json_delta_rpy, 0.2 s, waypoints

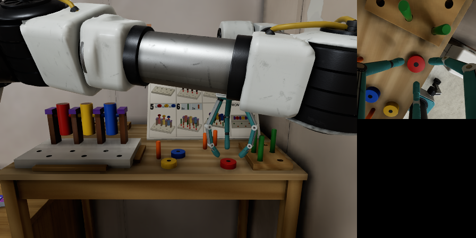R 317 -519 47, 0 0 -100, -100 0 0, 57, tips 0 -35 199, 30 17 200, -31 17 200. Camera -298 -439 287, 97 9 -24, 9 -100 -1

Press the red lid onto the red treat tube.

{"arm": {"position": {"x": 0.5, "y": 0.1, "z": -0.7}, "rotation": {"roll": 0.1, "pitch": 0.1, "yaw": -0.1}, "thumb": {"thumb_x": 0.0, "thumb_y": 0.2, "thumb_z": 0.0}, "index": {"index_x": 0.1, "index_y": 0.0, "index_z": -0.1}, "middle": {"middle_x": -0.1, "middle_y": 0.0, "middle_z": -0.1}}}
